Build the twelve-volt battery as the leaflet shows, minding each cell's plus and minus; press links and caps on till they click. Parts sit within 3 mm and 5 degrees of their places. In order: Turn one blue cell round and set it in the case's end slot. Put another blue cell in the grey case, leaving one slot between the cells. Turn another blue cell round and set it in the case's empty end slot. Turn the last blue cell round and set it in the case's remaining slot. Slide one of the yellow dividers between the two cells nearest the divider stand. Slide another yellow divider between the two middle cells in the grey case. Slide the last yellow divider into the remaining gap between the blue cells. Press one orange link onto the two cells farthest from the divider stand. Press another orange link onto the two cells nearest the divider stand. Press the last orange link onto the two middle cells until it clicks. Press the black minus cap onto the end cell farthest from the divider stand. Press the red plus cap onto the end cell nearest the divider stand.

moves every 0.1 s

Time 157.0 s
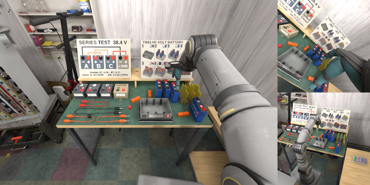C541 R542575355500600500512500599081t513490603i518589604m503590605e542550253

R501500501
R501497501
R501491500e500491500
R501481500e500482500
R501472500e500474500
R501468501e500472502
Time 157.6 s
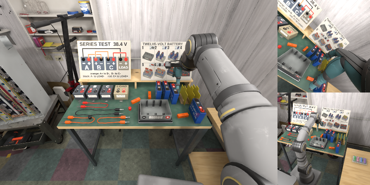C541 R542574355500600500512500599081t513490603i518589604m503590605e542550253

R500468501e500472502
R500470501e500473501
R501473500e500473500
R501479500e500473498
R501487500e500480497
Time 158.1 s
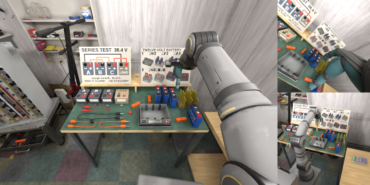C541 R542573355500600500512500599081t513490603i518589604m503590605e542550254

hold
hold
hold
R511499504500503500500t500502501i500498501m500498500
R523498508500507500500t500507501i500493501m500492500
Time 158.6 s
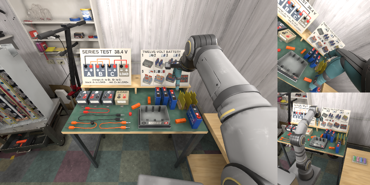C541 R543575355500600500512500599081t513490603i518589604m503589605e542550253

R541499513500516500500t500511501i500489501m500488500
R554499517500523500500t500507500i500492500m500489500
R565500520500532500500t500505500m500495500
R569502522500537500500t500504500i500498500
R569509522500542500500t500516501i500490501m500495500
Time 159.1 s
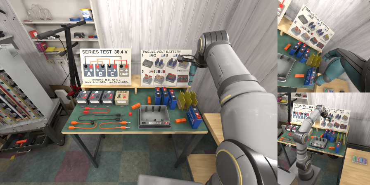C541 R564574361500600500545500589065t513500604i518578605m503578605e544551263

R565518520500544500500t500506501i500496501m500498500
R557532518500544499500t500499500i500500499m500499500
R548544515500544499500i500504499
R538556512500544499500
R530564510500543499500m500501500
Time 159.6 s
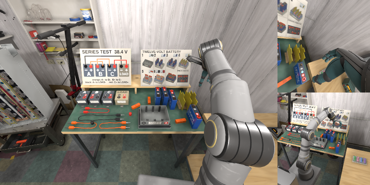C541 R587588368499600499589501545060t513503605i518576605m503576605e548556279

R523569507500539499500
R517572506500534499500
R513573504501525499500
R510573503501517500500
R507571502
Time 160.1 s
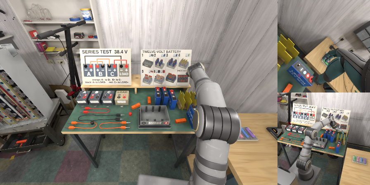C541 R594618371500600500600500501061t513503605i518576605m503576605e548563292

R504566501
R502553500
R501538500500500500500
R501521500
R500509500
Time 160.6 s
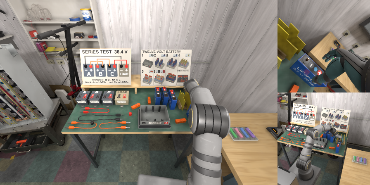C541 R595639371500600500600500498061t513503605i518576605m503576605e548567297

hold
R500500499
hold
hold
R502507500t500504500i500494500m500495500
R502515501
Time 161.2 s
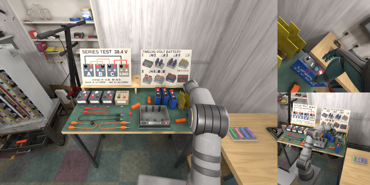C541 R595640371500600500600500498060t513503605i518575605m503576605e548567297

R502522501i500494500m500495500
R501524501500499500500t500504500i500494500m500495500
R501521500i500494500m500495500
R501516500t500503500m500495500
R501509500t500504500i500495500m500495500
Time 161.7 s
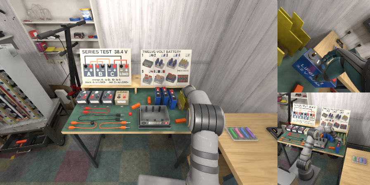C541 R596649371500600500600500499046t513508605i518566605m504568605e549570300

Rt500504500i500495500m500495500
Rt500504500m500495500
Rt500504500i500496500m500495500
Rt500505500i500496500m500495500
Rt500505500i500501500m500495500
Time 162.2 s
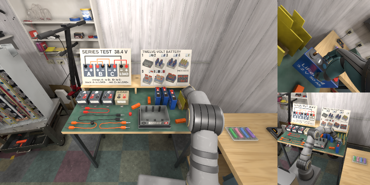C541 R596650371500600500600500499035t513514605i518561605m504561605e548571300

Ri500501500m500499500
Rt500508499i500495499m500497499
Rt501518496i500488498m500494498
Rt502527492i499482495m500490496
R500499500m500490496
R500497500t503528491i499481494m500488496
R500494499
R500488499
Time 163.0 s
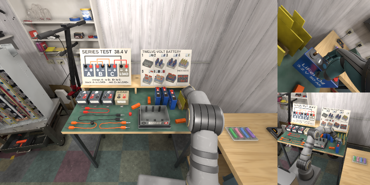C541 R596650371500600500600500499030t513517605i517559605m503560605e548570300

R500477499
R501461500
R497445500500497500500
R487441500500488500500
R475446501500477500500
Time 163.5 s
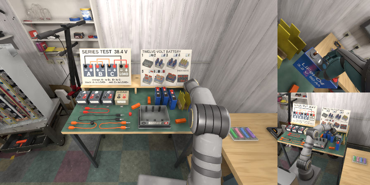C541 R595635371500600500600500503030t514517605i517559605m503559605e548566295

R464460501500468500500
R459474502500463500500t501527491
R457486502500460500500
R459493502500459500500
R461496501500459500500
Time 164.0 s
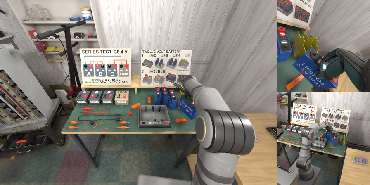C541 R579625372500600500585500552030t513516605i517559605m503559605e545557282

R463497501500459500500
R465496501500459500500
R466496502500460501500
R467496502500460501500
R468496502500460501500
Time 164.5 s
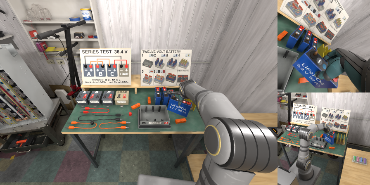C541 R563625373500600499542500591030t513516605i517559605m503559605e546554274

R468497502500459500500
R469496502501459500500
R468496502501459501500t500528491m501489496
R469496502500459501500
R468496502500459501500e519506512
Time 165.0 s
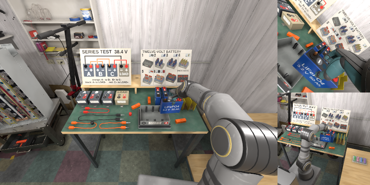C541 R550625374500600500485500599030t512516605i517559605m503559606e550554274

R467496502500459500500
R467496501500459501500
R466496501500459500500
R465496501500459501500
R464497502500459500500
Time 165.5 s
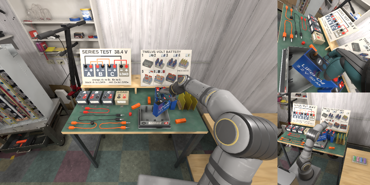C541 R536625375500600500432500574030t511516605i517559605m503559606e558559282

R462497502500459501500
R460497502500459500500
R458497502500460500500
R457498502500463500500t503528491i500482495
R461500501500469500500
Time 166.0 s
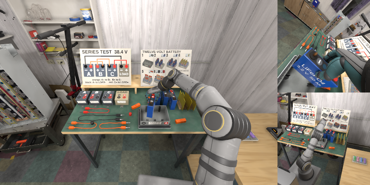C541 R519626376500600500403500523030t511516605i518559605m504559606e559569296

R467504501500476500500
R477509500500484500500
R486511500500491501500
R494507499
R498501499
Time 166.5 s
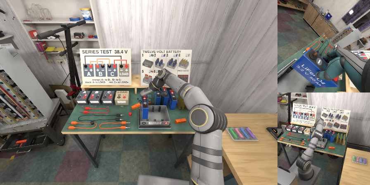C541 R509630376500600500400500500030t512516605i519559606m504560606e555577304

hold
Rt504528491
hold
hold
hold
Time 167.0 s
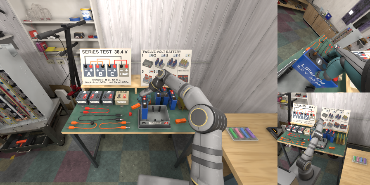C541 R509631376500600500400500500030t513516605i519559606m504559606e555577304

hold
R502495498
hold
hold
hold
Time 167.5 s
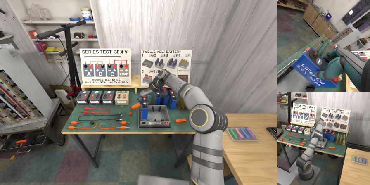C541 R509630376500600500400500500030t513516605i519559606m504559606e555576304

R498499500
R496502501501501499500
R496505501
R498508500
R501511499500500500500
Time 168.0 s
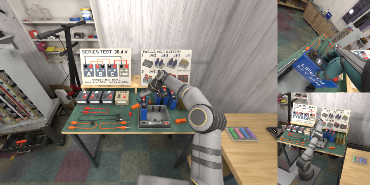C541 R508633376501600500400501501030t513516605i519559606m504559606e555577304

R502515499
R502519499
R501522499
R501522499
R501521499
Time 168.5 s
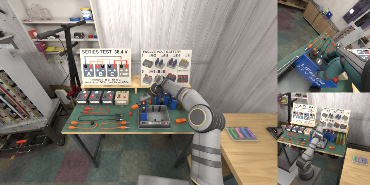C541 R508642376500600500400500501030t513516605i519559606m504559606e556579306

R501517499
R501512499
hold
R501500499
Rt504528491i498482494
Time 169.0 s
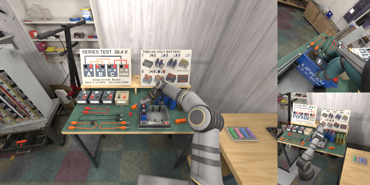C541 R508648377500600500400500501030t513516605i519559606m504559606e556581307

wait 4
R500501499t502515497i500491498m500494498
R500500499t501500500i501500500m500499500
Rt500499500i500501500m500501500
Rt500499500i500502500m500502500
R501497500t500499500i499502500m500503500
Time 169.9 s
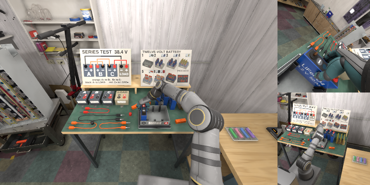C541 R508648376500600500400500500034t513513605i517560606m503560606e556581307

R501493500t500498500i500503500m500503500
R501484500t500494500i500508500m500508500
R501475500t500496500
R501465500t500498500m500505500
R501459500500500501500
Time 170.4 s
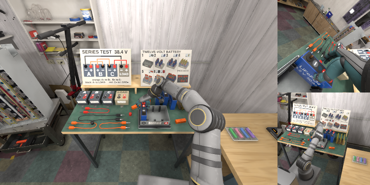C541 R508641377501600500400501501047t513509605i517568606m503568606e556579306

R500461499
R500470499t500501500i501500500
R500482499
hold
R501497500
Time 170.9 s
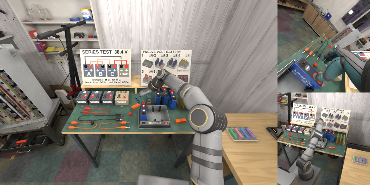C541 R508630376500600500400500500046t513510605i518569606m503569606e555576304

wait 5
R501500501
hold
hold
hold
hold
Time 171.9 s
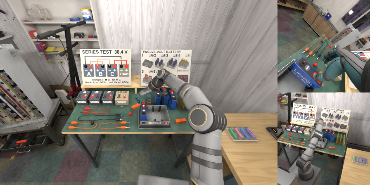C541 R508630377500600500400500500046t513510605i518569606m503569606e555576304

B503502500
B512508500
B525517500
B538525500
B547531500
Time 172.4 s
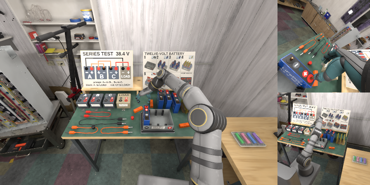C540 R508630377500600501400500500046t513510605i518569606m503569606e556576302

R499501502 B551534500
B551534499
B546530499
B538525500
B526517500
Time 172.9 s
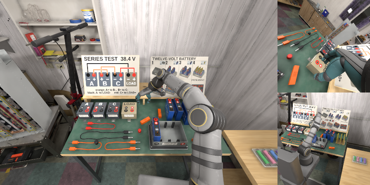C541 R508630376500600500400500500046t513510605i518569606m503569606e556576302

B513508500
hold
hold
hold
hold
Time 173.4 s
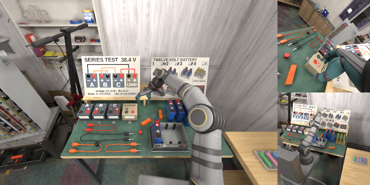C541 R508630377500600500400500500046t513510605i518569606m503569606e555576304

hold
hold
R506499500500505500500t500501500i500499500m500499500
R512499501500512500500t500504499i500497499m500498499
R519499502500522500500t500501500i500499500m500499500
R523499503500530500500
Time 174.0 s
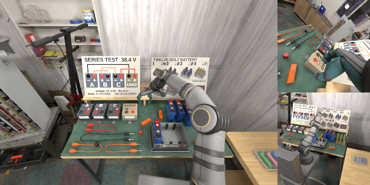C541 R511630377500600500401500511042t513513604i518566605m503567605e556574302

R525499504500536500500
R526499504500539500500
R525499503500541500500
R524499503500542500500
R522499503500542500500
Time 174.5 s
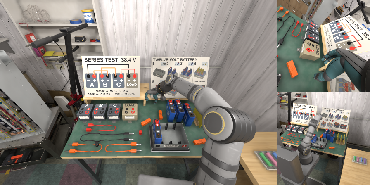C541 R521630379500600500422500562044t513511605i518568606m503568606e556563290

R521499503500542500500
R520499503500541500500
R519499503500542500500
R519499503500542500500
R519499503501542500500
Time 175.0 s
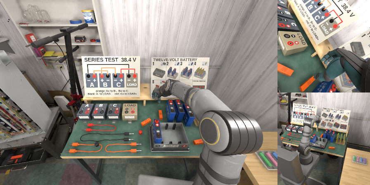C541 R529630380500600499471501596044t513511605i518568606m503568606e548557282

R519499503501542500500
R519499503500542500500
R519499503500542500500
R519500503500542500500
R519500503500542499500
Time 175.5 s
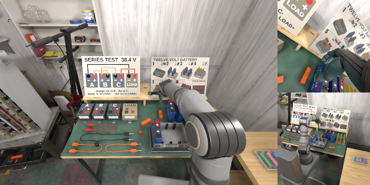C541 R537630381499600500531500595044t513511605i518568606m503568606e538557281

R520500503500543499500
R520500503500543499500
R521500503500543500500
R521501503500542500500
R522502504500542500500
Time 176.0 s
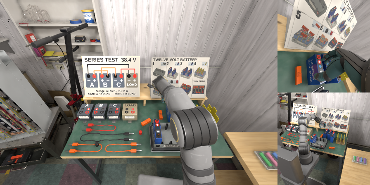C541 R545630382500600500580501560044t513511605i518568606m503568606e532562289

R523504504500542500500
R525507504500541500500
R524511503500539500500
R523516503500535499500
R517519502500524499500
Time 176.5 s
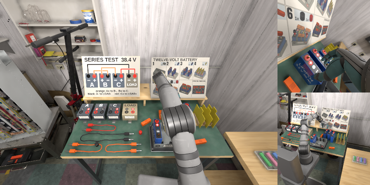C541 R555633383500600500600500506044t513511605i518568606m503568606e529574302

R512520501500513500500
R506514500
R503507500
hold
hold
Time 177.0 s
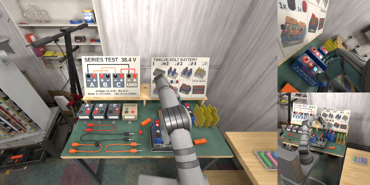C541 R558638384500600500600500494044t513511605i518568606m503568606e530578305

hold
R501505501
R501511501
R501515501
R501515501
R501515501
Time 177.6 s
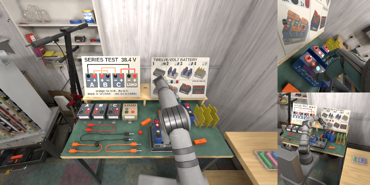C541 R558642384500600500600500495044t513511605i518568606m503568606e530579306

R501515500
R501515500500500499500
R500513500
hold
R500507500
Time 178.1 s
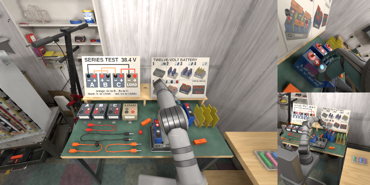C541 R558647385502600500600499495044t513511605i518568606m503568605e529581308

hold
R501507500500500502500
hold
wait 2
Rt500505500i500494500m500495500
Rt500511500i500488500m500489500
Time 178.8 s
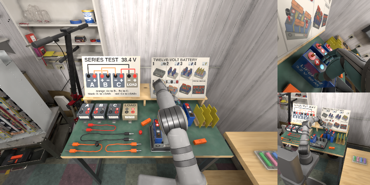C541 R558647385502600500600498495041t513513605i518565606m503567605e529581308

Rt500512500i500488500
Rt500507500i500494500m500489501
Rt500506499i499495499m500501500
Rt501516495i499488496m500500499
Rt502526491i499482494m500495497
